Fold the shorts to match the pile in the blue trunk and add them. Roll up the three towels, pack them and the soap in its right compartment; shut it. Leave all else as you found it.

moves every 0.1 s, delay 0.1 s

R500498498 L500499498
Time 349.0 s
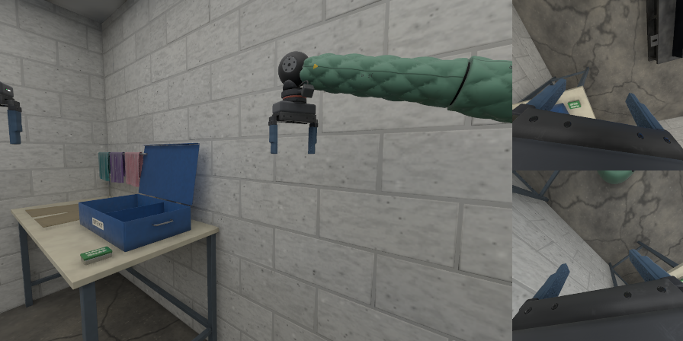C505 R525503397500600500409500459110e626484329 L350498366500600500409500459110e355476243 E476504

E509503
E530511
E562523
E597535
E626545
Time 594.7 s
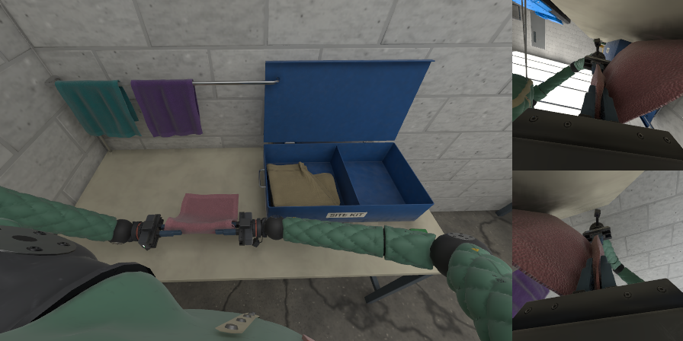C550 R463685336400500497503500400012e626636293 L433684335600500503497500600010e323574306 E520549

R502498499520501500500 L500499499520500501500
R502499498520500500500 L500499498520500501500
R501498499520500501500 L500499497520500501500
R501500498520500501500 L499499498520500501500
R501500497520500501497 L500499498520500501500
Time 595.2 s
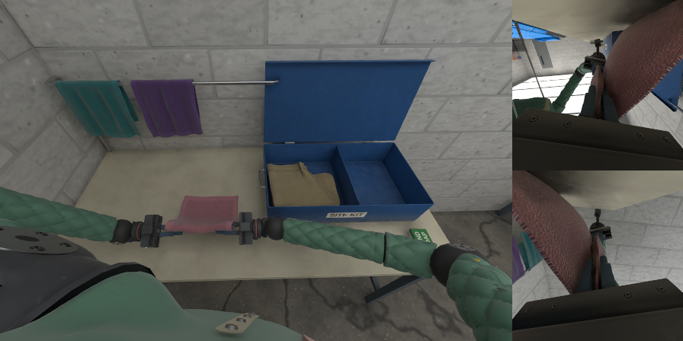C550 R464685336400500497503534406012e626641288 L433685335600500503497466594009e323574305 E520549

R501499497520500500500 L500499498520500501500
R501500497520500500500 L500499497520500501500
R501499498520500501500 L500499497520500500500
R501499497520500501500 L500500497520500500500
R501499497520501501500e496507494 L500500497520500501500
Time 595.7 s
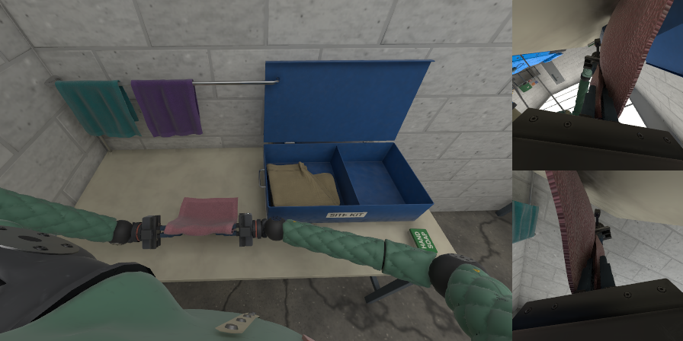C550 R464685336400500496503565424010e625645283 L433685335600500503498435576009e323575305 E520549

R502500497520501501500 L500499497521500501500
R502500497520500501500 L500499497520500501500
R501500497520500500500 L500500497520500501500
R501500497520500500500 L500500497520500501500
R501501497520500501500 L500501497520500501500
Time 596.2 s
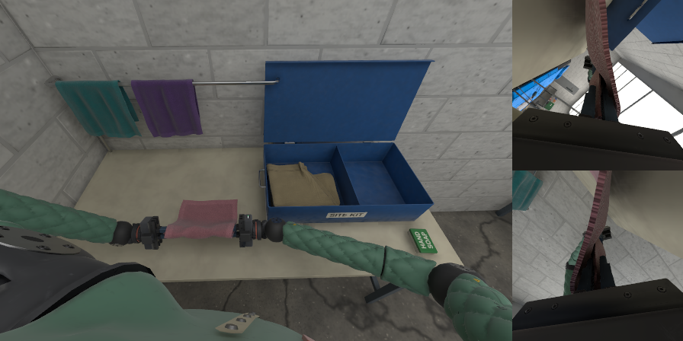C550 R464686335400500497502588452010e625649278 L433686334600500503499412548009e323575305 E520549

R502501496521500501500 L500502496520500501500
R501503495520500500500 L500503495520500501500e502503504
R501504496519500499500 L500504495519500501500
R501506495520500499500 L500505496519500502500
R502506495520500499500 L500507494519500502500
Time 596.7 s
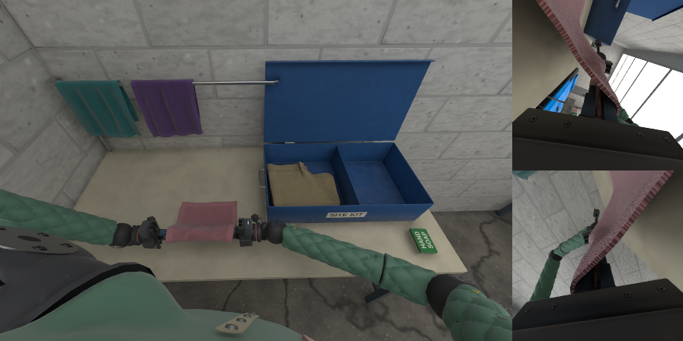C550 R464688333400501496502599485010e624654273 L433688332600501503501401514009e323576306 E520549

R502507494519500499500 L501507494519500502500
R501508493519500499500 L501508494520500503500
R501508493519500499500 L500508493520501503500
R501508493520499498500 L500508493519501503500
R501509494520499498500 L500509493519501503500
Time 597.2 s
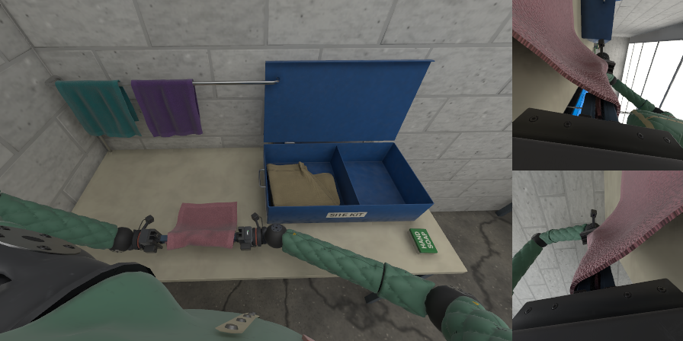C550 R464692331400504497504598520010e622658267 L433692330600504503505402480009e324578305 E520549

R501509494519499498500 L500510493519501504500
R501510492519499498500 L500509493519501504500
R501509492519498497500 L500508493519501504500
R501508493519498497500 L501508493518502504500
R501508494519498497500 L501508493518502504500
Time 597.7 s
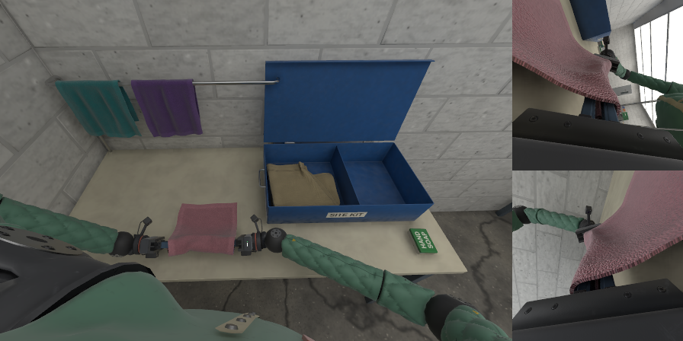C550 R464698328401510497507585552009e622661263 L433698327599510503510415449009e324580305 E520549

R501509492519498497500 L501509493519503505500
R501508492518497496500 L500509492518503506500
R501509492518497495500 L500509491518503506500
R501508493518497494500 L500509492517503506500
R501510491518497494500 L501510492518503507500
